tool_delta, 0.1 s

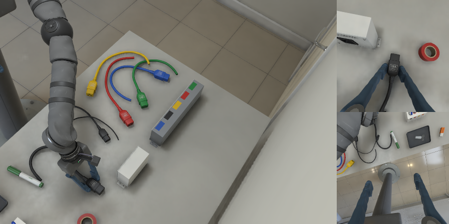R -414 883 594, 0 100 0, -67 0 -74, 124. L -94 1205 428, 35 91 -23, -55 0 -83, 32. Camera 2048, 12 85 52, 99 -14 0

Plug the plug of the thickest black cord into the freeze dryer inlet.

L502499496500500500491
